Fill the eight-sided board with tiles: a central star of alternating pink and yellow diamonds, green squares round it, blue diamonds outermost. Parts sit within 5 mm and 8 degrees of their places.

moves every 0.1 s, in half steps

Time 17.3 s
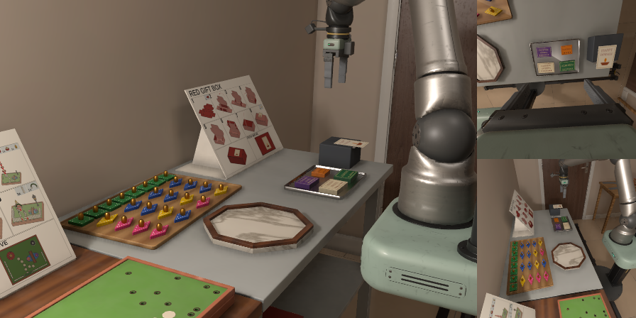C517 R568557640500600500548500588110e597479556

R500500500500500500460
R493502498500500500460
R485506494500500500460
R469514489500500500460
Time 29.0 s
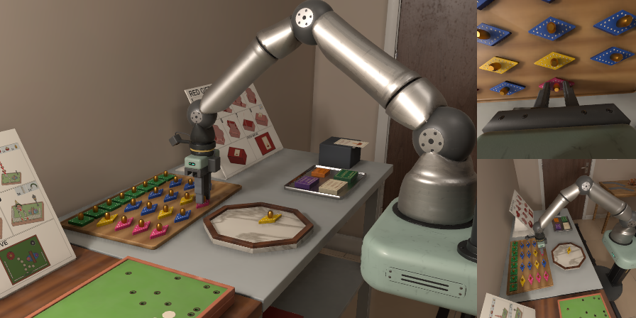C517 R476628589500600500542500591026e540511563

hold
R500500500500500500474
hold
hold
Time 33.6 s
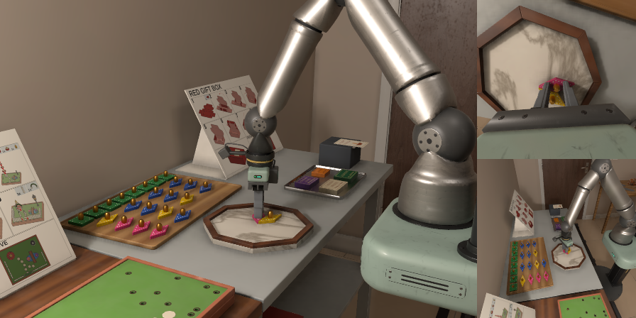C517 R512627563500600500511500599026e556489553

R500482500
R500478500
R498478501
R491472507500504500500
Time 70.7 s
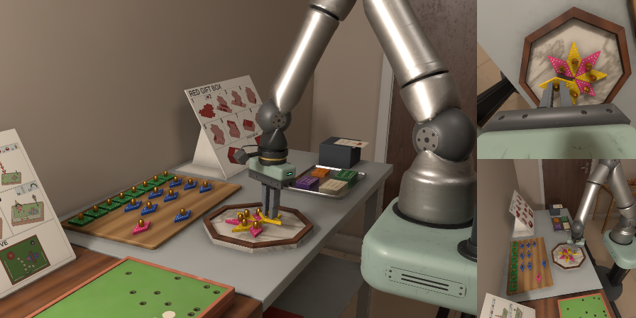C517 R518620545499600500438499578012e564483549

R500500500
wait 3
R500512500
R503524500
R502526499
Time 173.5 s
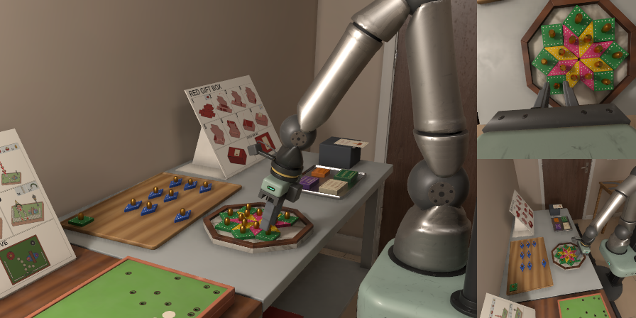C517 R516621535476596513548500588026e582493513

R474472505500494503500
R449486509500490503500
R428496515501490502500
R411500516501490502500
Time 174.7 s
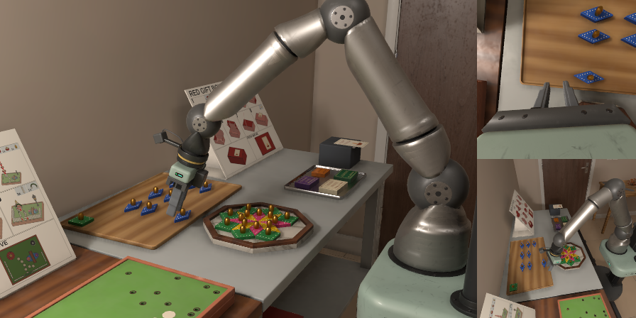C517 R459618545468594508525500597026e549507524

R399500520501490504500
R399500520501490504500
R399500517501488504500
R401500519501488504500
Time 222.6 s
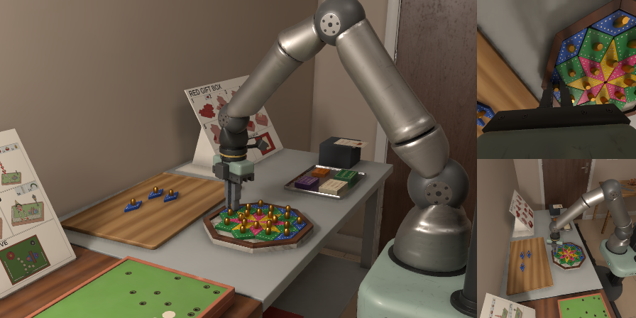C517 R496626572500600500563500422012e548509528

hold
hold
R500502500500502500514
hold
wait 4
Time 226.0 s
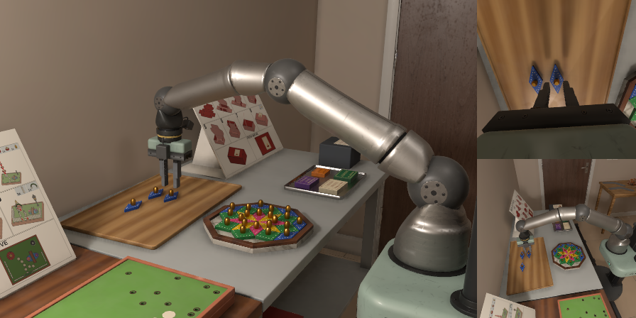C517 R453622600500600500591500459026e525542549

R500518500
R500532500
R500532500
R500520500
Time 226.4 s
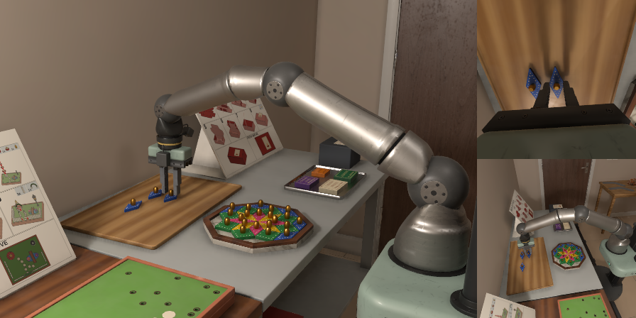C517 R453627600500600500591500459026e524544549

hold
R500502500
R500500500500500500474
hold
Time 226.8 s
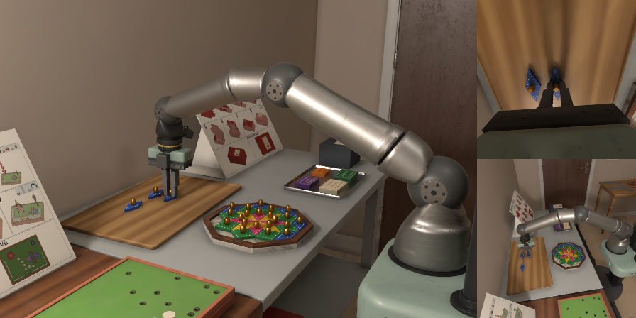C517 R453628600500600500591500459012e524544549

hold
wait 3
R500486500
R502474499
R508464491500498500500
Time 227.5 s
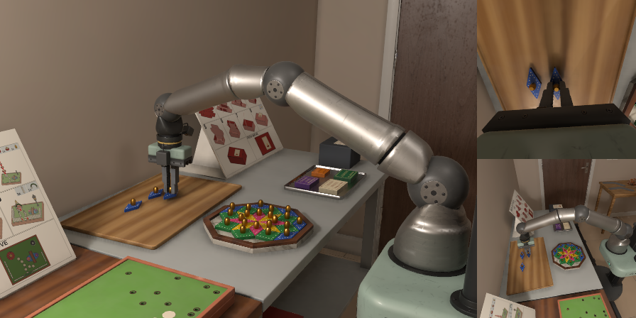C517 R453625599500600500591500459012e524543549

R515462481500494500500
R528464461500490500500
R541470443500488500500
R552482430500486500500
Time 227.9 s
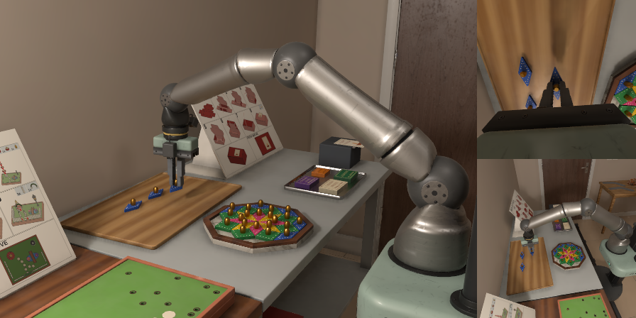C517 R459618591500600500594500466012e530530543

R556494426499486498500
R558500425499488498500
R558500422500488500500
R558500422500486500500
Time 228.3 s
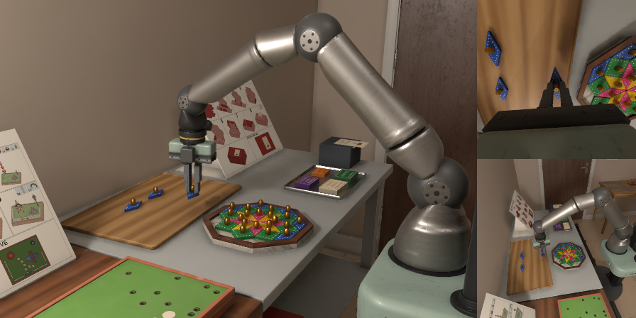C517 R472617575499600500597501475012e540516533

R557500423499486498500
R553498428499488498500
R548500438499488498500
R534512456499488498500
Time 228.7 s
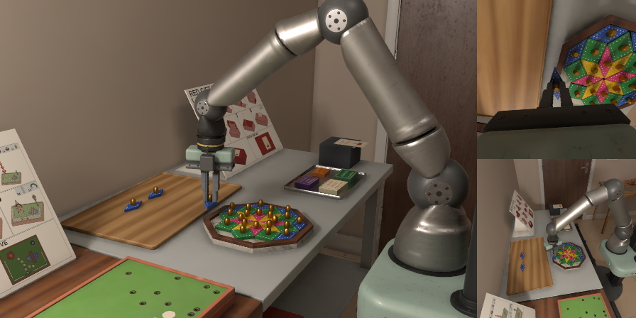C517 R483617559500600500599500485012e550507525

R519522472500492500500
R507516487500496500500
hold
hold
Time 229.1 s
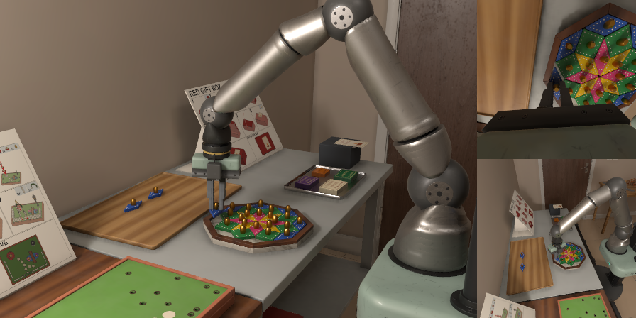C517 R486620555500600500599500489012e551506524

hold
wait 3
R501512502
R503524500
R500526500
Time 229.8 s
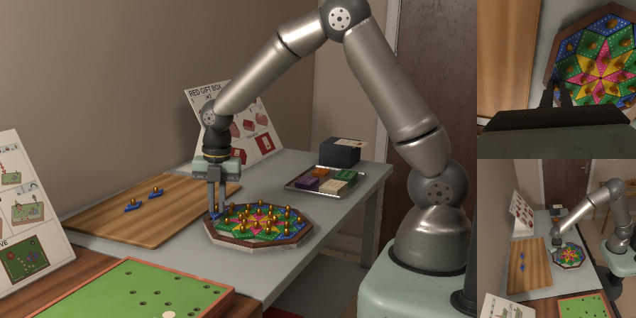C517 R486622555500600500599500489012e550507525

R500520500
R500516500
R500512500
R500508500
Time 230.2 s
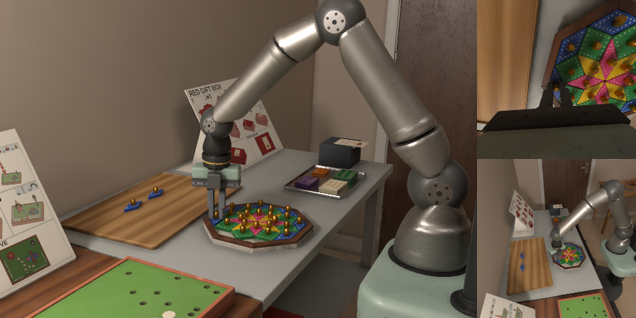C517 R486626555500600500599500489012e548508525

hold
hold
R500500500502500499514
hold
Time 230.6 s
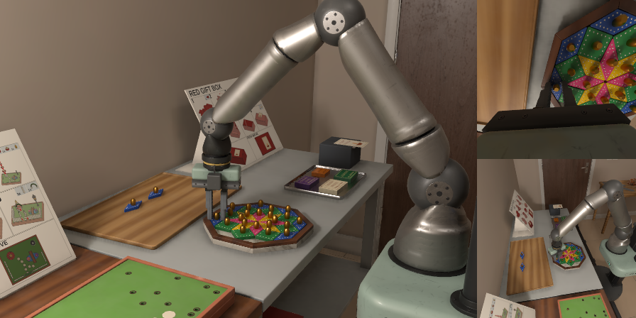C517 R486626555500600500599500489026e547508525

hold
hold
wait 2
R500492500
R500482500
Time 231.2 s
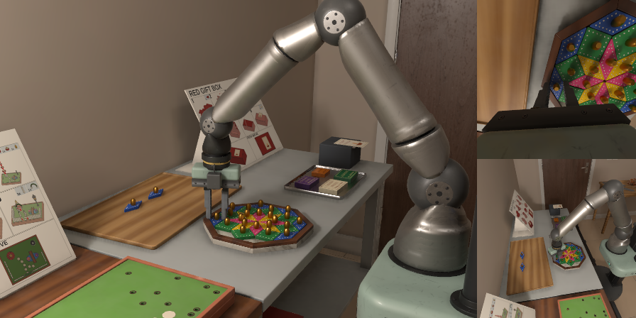C517 R486626555500600500599500489026e548508525

R500478500
R498480501500498500500
R493474508500490500500
R483470518501482502500
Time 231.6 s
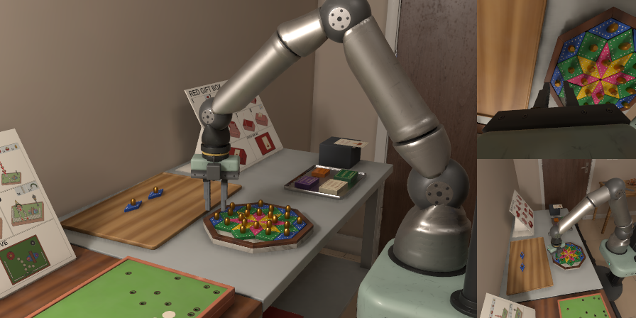C517 R486621556500600501600500492026e550507524

R467480536504474502500
R453494554504468502500
R442502565503464500500
R437502572504464502500
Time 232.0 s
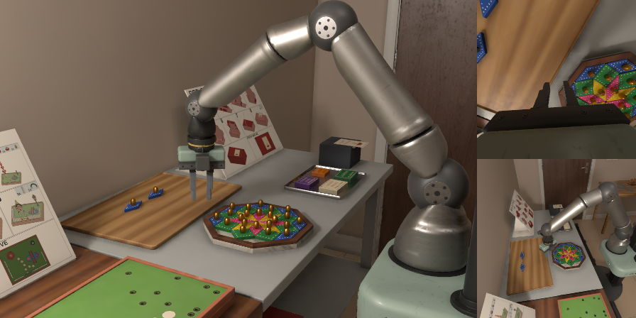C517 R474618569499600503598501519026e545511530

R434502574504464502500
R434500572504464502500
R434500574505464504500
R435500573505466504500
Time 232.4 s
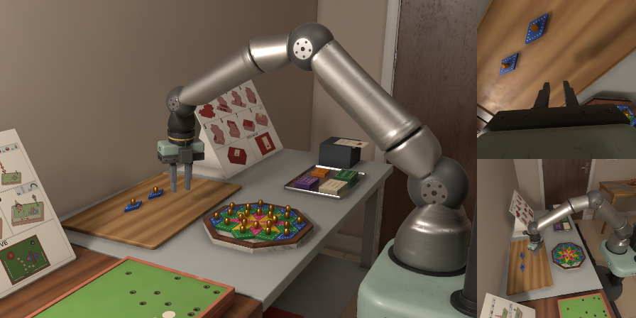C517 R461618583496600505591501542026e536522540

R435500573505466504500
R434500572505464504500
R439500568505464504500
R445502560504466502500
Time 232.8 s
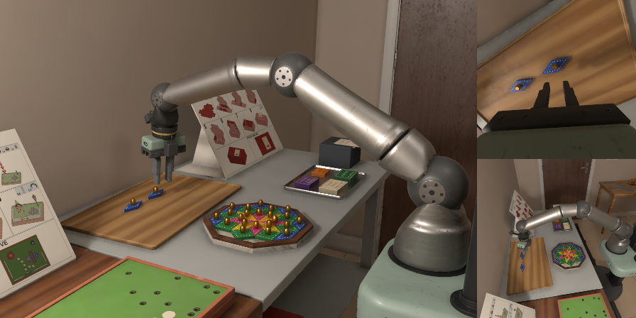C517 R446618600493599507574501567026e528539551

R462512542504472502500
R477522526504478502500
R489514511502488503500
R495506504501496502500
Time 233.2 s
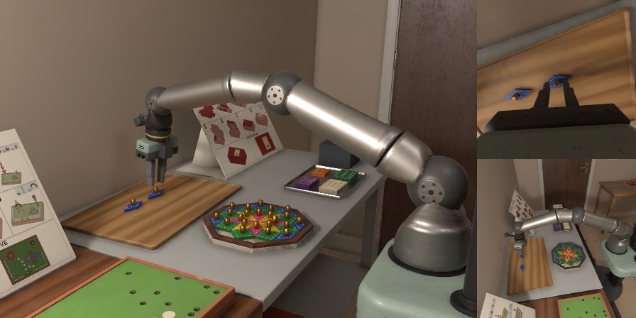C517 R442622605491599507564500577026e525550555

hold
hold
hold
hold
R499516498
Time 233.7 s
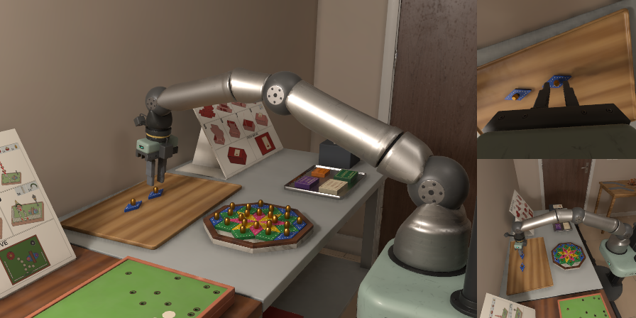C517 R442622605490599508564500577026e525550555

R499532498
R500532500
R498520501
R500510500
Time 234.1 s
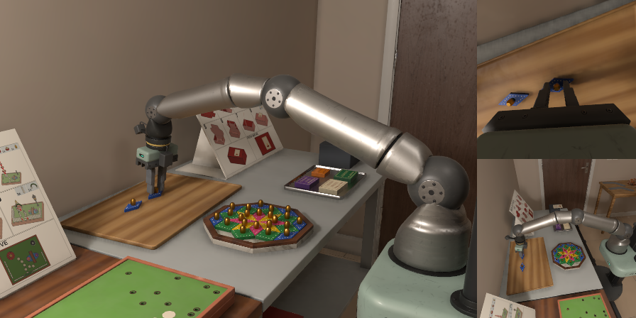C517 R442628605491599508564500577026e524551556

hold
hold
R500500500500500500474
hold
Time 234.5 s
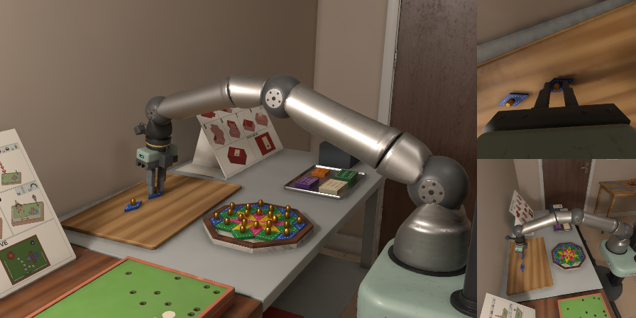C517 R442628605491599508564500577013e524551555

hold
hold
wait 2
R500486500
R502474499
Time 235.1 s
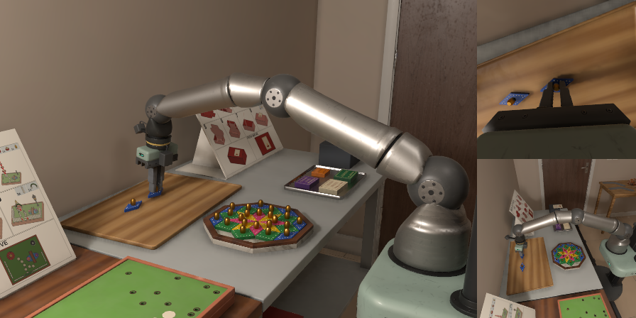C517 R442626605490599508564500577012e524551555

R507464489500492500500
R516462478500482500500
R531462458500472500500
R546470439500466500500e551408481
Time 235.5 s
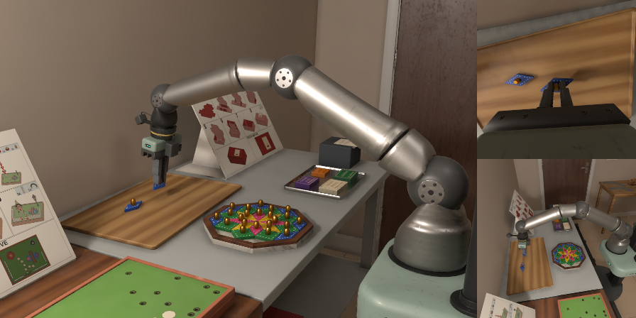C517 R447618598489599506551500586012e529540553

R557482423500466500500e557408476
R562494417499466498500
R564500413499464498500
R564500413499464498500
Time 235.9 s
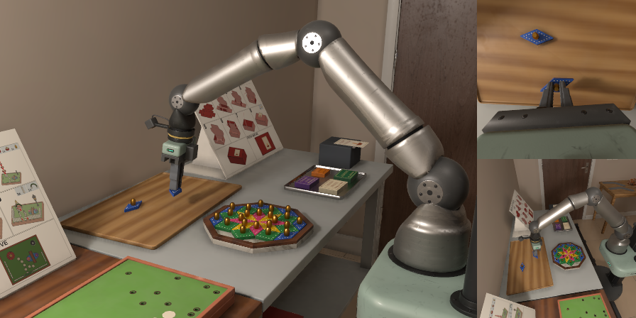C517 R460616580488599504526500596012e541521547

R565500414499466498500
R562500414499466498500
R562500414499464498500
R564500413499464498500
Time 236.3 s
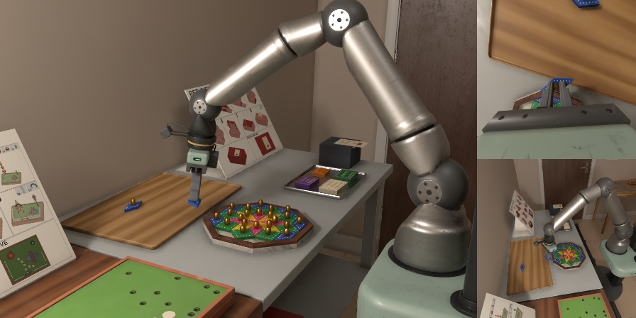C517 R474617561488599500500500600012e552510540

R565500414500466500500
R563500415500466500500
R558500422499464498500
R550502431499466498500
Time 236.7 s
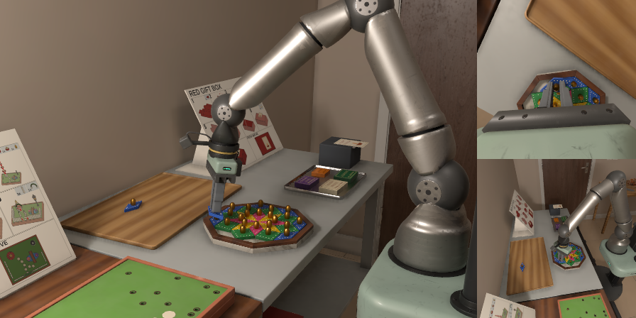C517 R487617543488599497473500596012e563502532

R536512449499472498500
R522520470500478500500
R509516488500488500500
hold
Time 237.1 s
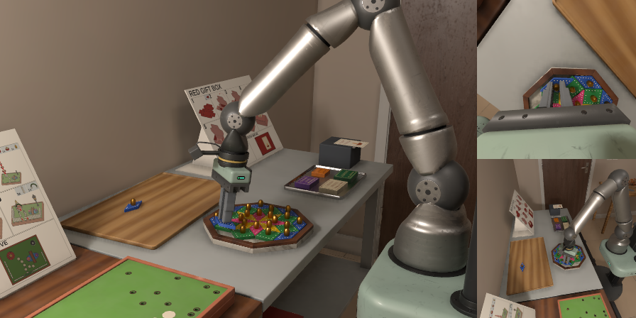C517 R491620537489599496461500592012e565501531

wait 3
R500500500
hold
hold
R500512500
R500524500
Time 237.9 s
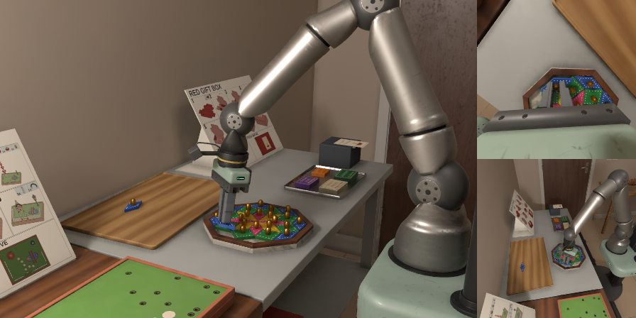C517 R491620537489599496461500592012e564501531

R500526500
R502520499
R502516499
R500512500
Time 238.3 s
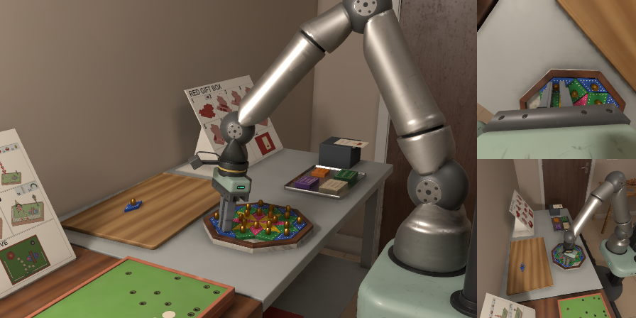C517 R492625537489599496461500592012e562503533

hold
R500502500
hold
hold
R500500500499500498514
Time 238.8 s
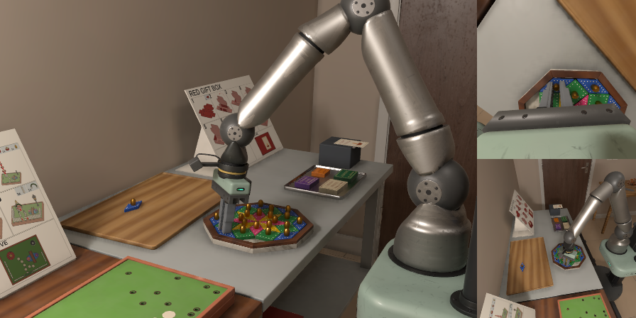C517 R491626537489599495461500592012e561503533

hold
hold
hold
hold
hold
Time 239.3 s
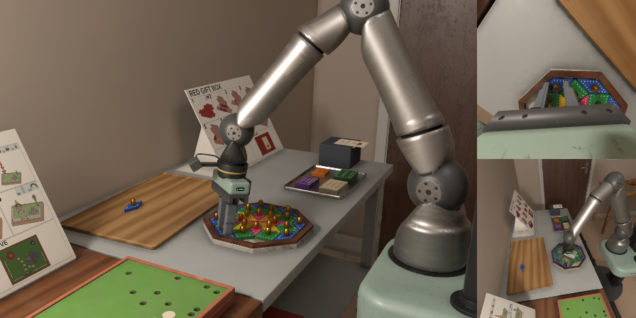C517 R491626537489599495461501592026e561503533

R500492500
R500484500
R500478500
R498478501
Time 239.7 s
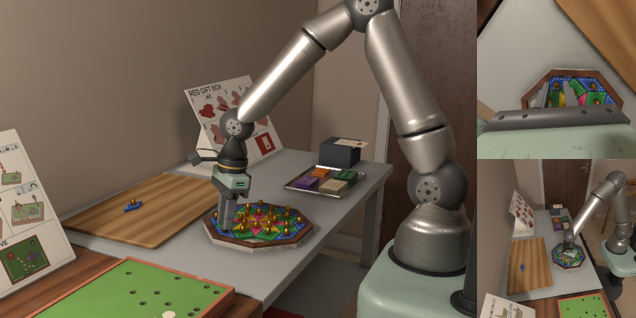C517 R491623537489599495461501592026e563502532

R492474506500506500500
R481474515500514500500
R461484528500520497500
R443496541500526497500
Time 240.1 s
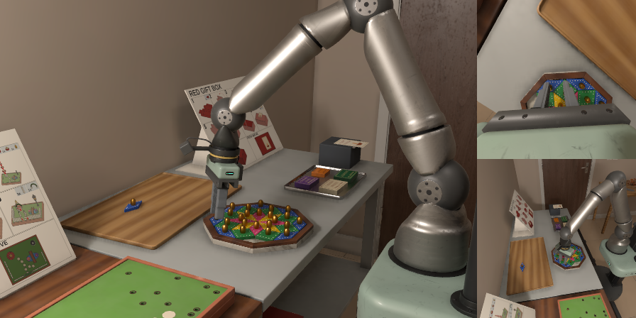C517 R485618541490599496472501596026e562502532

R430500550500528497500
R426500555500526497500
R422500556500526497500
R423500557500528497500
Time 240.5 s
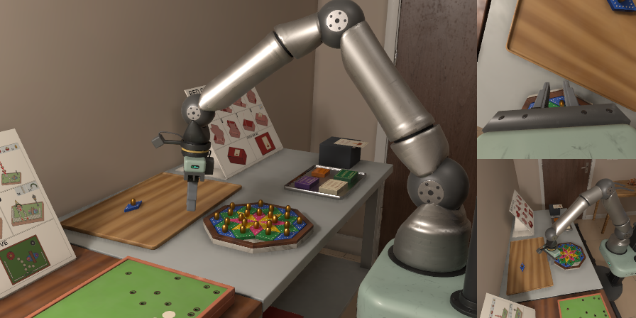C517 R471618552492600498490501599026e550510537

R423500554502528499500
R423502554502526499500
R422500556499526498500
R423500557499528498500
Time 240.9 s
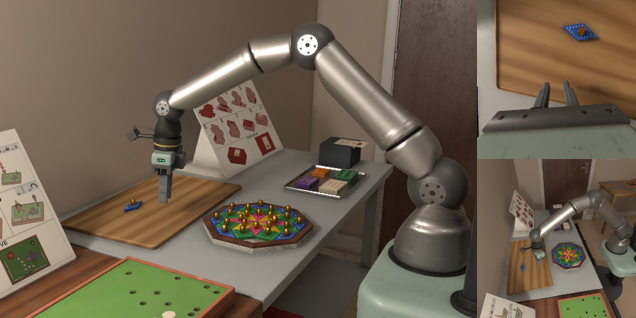C517 R452618566494600499513502599026e537523542

R423500557502528499500
R423500554502526499500
R426500552502526499500
R436502547502526499500
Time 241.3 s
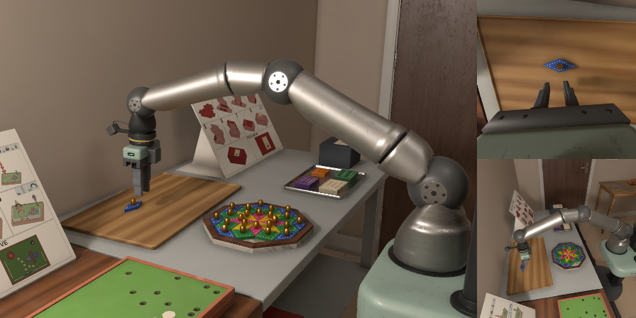C517 R438618576496600501531501595026e523542545

R453512531502522499500
R472522519500518500500
R487514510
R495506504
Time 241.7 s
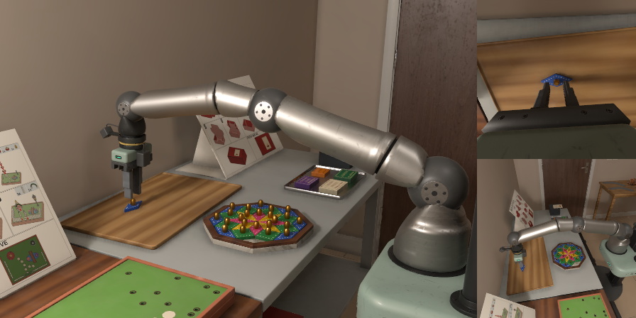C517 R431622581497600501543500590026e516558546

R498498501
hold
hold
hold
R500516500
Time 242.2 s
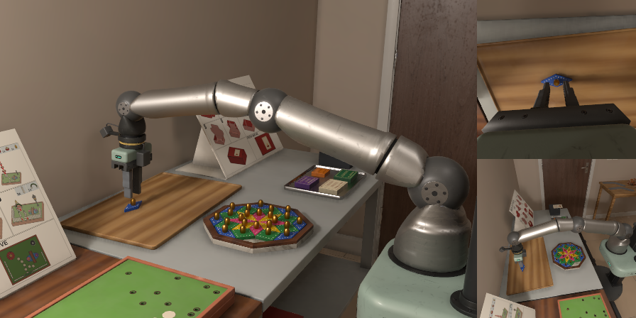C517 R431622581496600501543500590026e516558547

R498532501
R498532501
R500520500
hold
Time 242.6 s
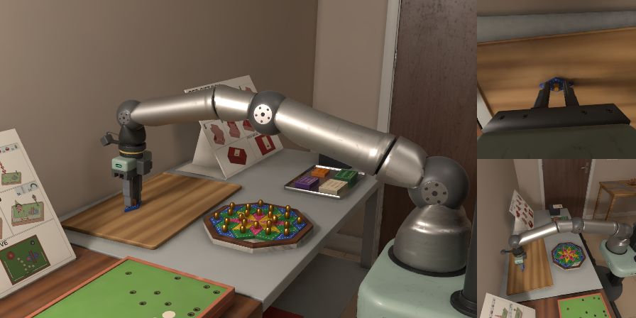C517 R431627581496600501543500590026e516559547

R500504500
hold
R500500500502500499474
hold
hold
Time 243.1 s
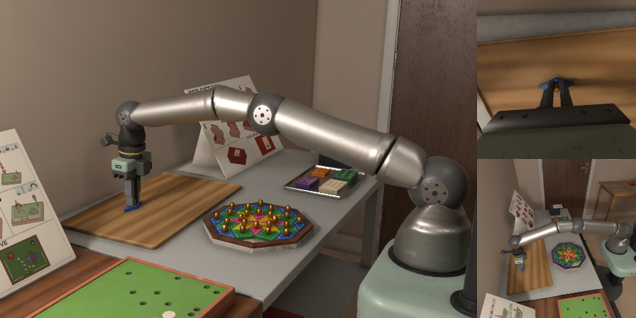C517 R430628581497600502543500590012e516560547

hold
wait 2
R500488500
R502474499500502500500
R509464493500510500500
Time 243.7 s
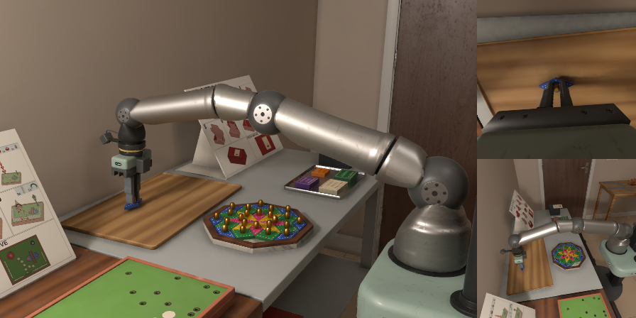C517 R431625581497600502543500590012e516559546

R521462484500518500500
R541462471500526500500
R564468458500532500500
R578480447500534500500
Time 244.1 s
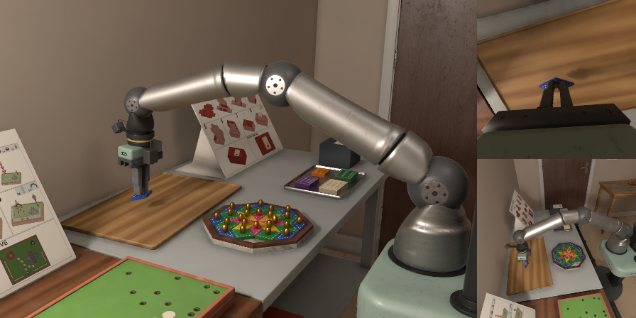C517 R439617575497600503559500580012e524539542

R584494442499536498500e561400468
R589502441499536498500
R590502440499534498500
R589502439499534498500
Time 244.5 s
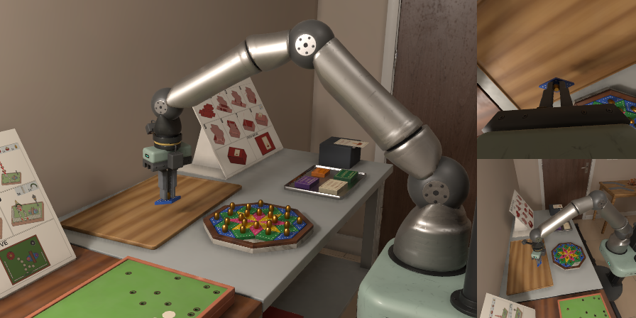C517 R458617562497600503579500562012e537519534

R587500440499534498500
R589500441499536498500
R587500440499536498500
R586500441499534498500
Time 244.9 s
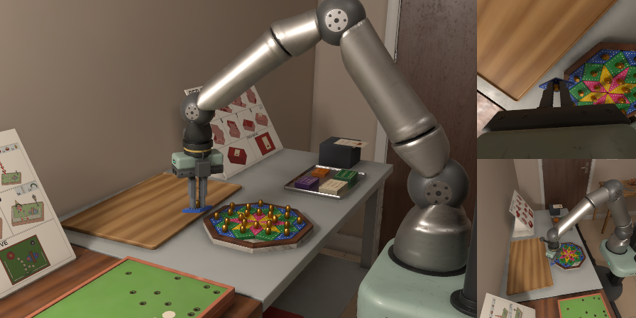C517 R477617549498600503592500538012e549507524

R586500441499534498500
R589500441499534498500
R586500441500534500500
R580500446500536500500
